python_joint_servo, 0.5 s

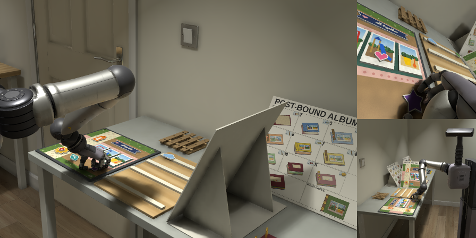R joints 103 33 43 122 49 79 -17, 441 -129 806, 17 11 -98, 54 -84 0, 28, tips 13 12 91, 14 67 92, 5 37 55, -8 35 49. Torso joints 760. Base. Camera -723 -888 1509, 87 35 -35, 38 -92 3
arm.servo_j([1.796, 0.572, 0.750, 2.121, 0.848, 1.387, -0.303])
arm.gripper.move(0.028)
arm.move_thumb(0.013, 0.012, 0.091)
arm.move_index(0.014, 0.067, 0.092)
arm.move_middle(0.005, 0.037, 0.055)
arm.move_ring(-0.008, 0.035, 0.049)
torso.move(0.760)
base.move(0.000, 0.000, 0.000)

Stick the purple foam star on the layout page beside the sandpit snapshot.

arm.servo_j([1.815, 0.579, 0.754, 2.134, 0.862, 1.392, -0.312])
arm.move_thumb(0.013, 0.011, 0.091)
arm.move_index(0.013, 0.067, 0.092)
arm.move_middle(0.005, 0.036, 0.058)
arm.move_ring(-0.008, 0.034, 0.051)
